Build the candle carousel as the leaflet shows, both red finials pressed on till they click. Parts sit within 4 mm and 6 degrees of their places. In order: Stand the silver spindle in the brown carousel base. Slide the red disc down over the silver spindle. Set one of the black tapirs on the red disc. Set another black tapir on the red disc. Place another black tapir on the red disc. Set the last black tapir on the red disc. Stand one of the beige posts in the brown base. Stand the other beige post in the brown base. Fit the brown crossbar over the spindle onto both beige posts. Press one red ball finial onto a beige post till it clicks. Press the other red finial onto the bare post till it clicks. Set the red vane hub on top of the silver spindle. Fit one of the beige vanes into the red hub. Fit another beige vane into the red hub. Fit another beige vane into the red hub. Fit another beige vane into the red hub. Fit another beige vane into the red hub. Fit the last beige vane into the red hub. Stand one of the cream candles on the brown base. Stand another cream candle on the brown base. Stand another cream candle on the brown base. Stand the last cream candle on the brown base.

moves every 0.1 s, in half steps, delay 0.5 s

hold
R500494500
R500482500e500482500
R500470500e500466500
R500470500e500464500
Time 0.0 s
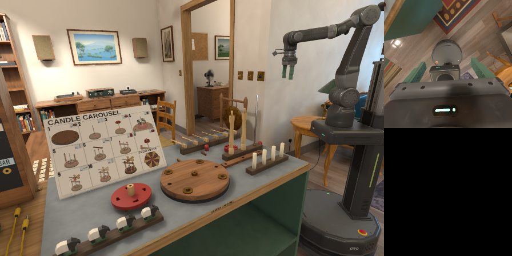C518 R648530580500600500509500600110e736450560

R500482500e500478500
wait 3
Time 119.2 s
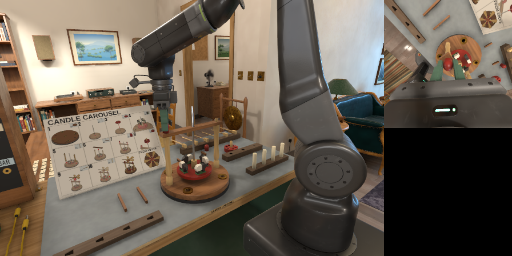C518 R477551410500600500495500600024e542448361

R504498500
R506498502
hold
R503498502
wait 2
R503502499
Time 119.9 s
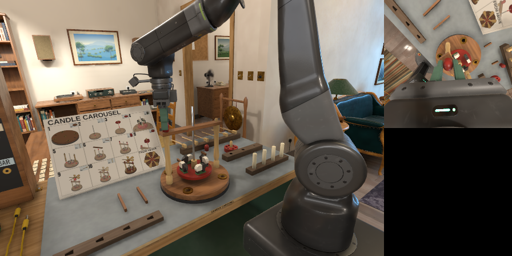C518 R477550410500600500495500600024e542448361

R503506499500500500518
R502506501
hold
hold
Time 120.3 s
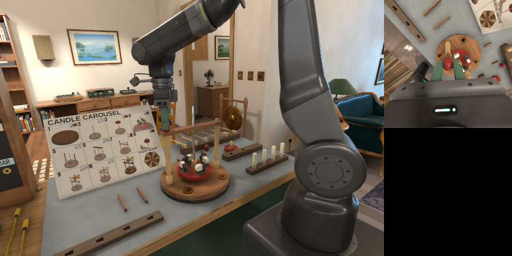C518 R477550410500600500495500600024e542448361

R503496499
R503484499
R503472499
R502468497
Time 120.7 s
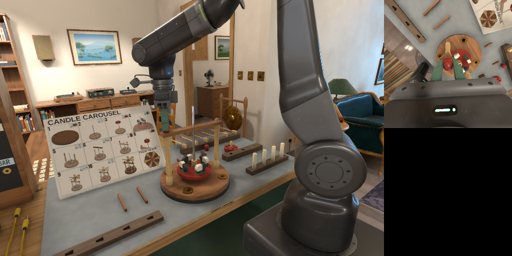C518 R477552410500600499495501600038e542448362

R502472497
R501484498
hold
hold
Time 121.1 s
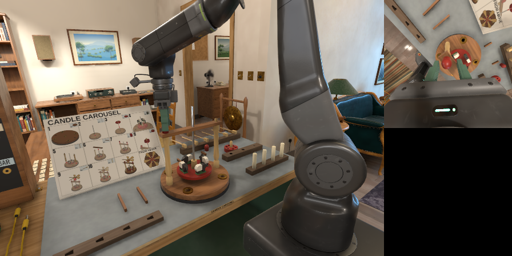C518 R477549411500600500495500600042e543447361

R503498499501500498460
R503498499501500498460
R501500498500500500460
hold
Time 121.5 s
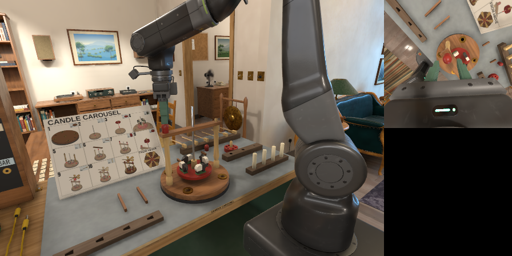C518 R477545410500600500495500600042e544447360

R503500499500500500460
hold
hold
hold
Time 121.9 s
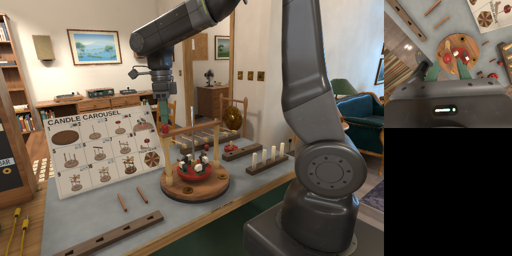C518 R477545410501600500495500600041e544447360

hold
R502504501
R502512501
R503516499
R503518499
R501526498500500500500
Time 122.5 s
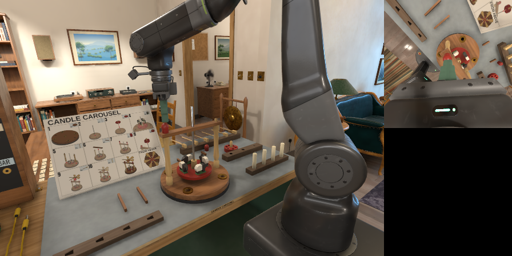C518 R477545410501600500495500600000e544447360

R501532498
hold
hold
R502520501
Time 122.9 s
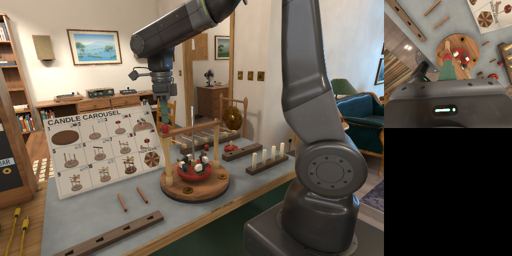C518 R477546410500600500495500600000e544447360

R502506501
R500492500
R501480498
R503480499
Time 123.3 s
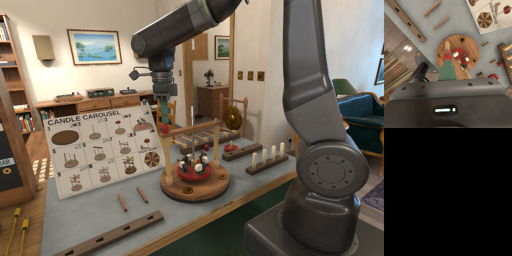C518 R477546410499600501495499600000e544447360

hold
hold
hold
R515498521500506500500
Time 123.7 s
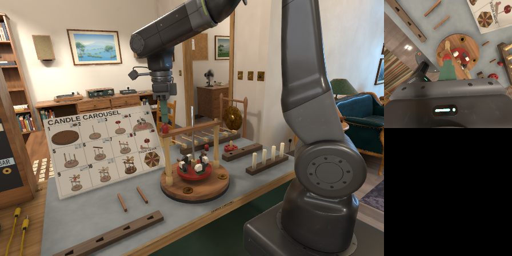C518 R477544410500600500495500600000e545447360

R531500548500512500500
R542514572500520500500
R545530586500528500510
R543544589500538500508
R542552586502546501518
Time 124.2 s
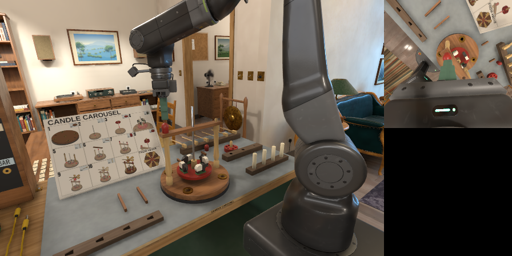C518 R477543411500600500496500600000e545447360

R542558583502552501500
R540560582500556500520
R537562583500556500500
R536562582501554498532
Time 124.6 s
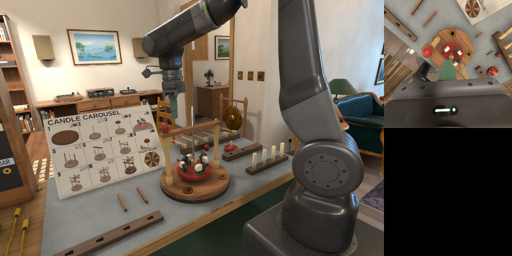C518 R486547427500600500514500599000e543449368

R535560579503548499500
R535560579502540501503
R536560582502532501500
R535560584501524498500
